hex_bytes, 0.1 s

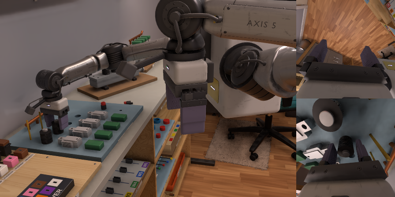R -370 520 1091, 0 100 0, -90 0 43, 54. L 52 237 518, 0 100 0, -16 0 99, 94. Base. Camera 1476, -2 37 93, 100 5 0

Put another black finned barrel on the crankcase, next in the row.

8008008008008008006E0800800800800800800000800800800
